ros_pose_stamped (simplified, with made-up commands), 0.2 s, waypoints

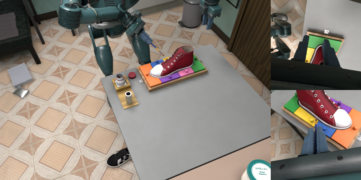R 338 67 868, 59 52 -62, 71 -70 10, 6. L 402 351 922, -1 0 -100, 100 -1 -1, 30. Base. Camera 1222 -303 1647, -61 19 -77, 36 93 -6
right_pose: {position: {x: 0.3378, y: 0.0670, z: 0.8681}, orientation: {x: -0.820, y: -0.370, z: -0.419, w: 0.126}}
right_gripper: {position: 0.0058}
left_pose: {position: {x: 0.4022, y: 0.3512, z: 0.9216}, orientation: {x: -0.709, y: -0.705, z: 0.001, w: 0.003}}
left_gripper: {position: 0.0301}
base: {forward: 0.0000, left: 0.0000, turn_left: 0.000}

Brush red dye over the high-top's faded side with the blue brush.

right_pose: {position: {x: 0.3366, y: 0.0464, z: 0.8881}, orientation: {x: -0.854, y: -0.348, z: -0.366, w: 0.123}}
right_gripper: {position: 0.0002}
left_pose: {position: {x: 0.4021, y: 0.3512, z: 0.9217}, orientation: {x: -0.709, y: -0.705, z: 0.001, w: 0.003}}
base: {forward: 0.0001, left: 0.0001, turn_left: 0.000}
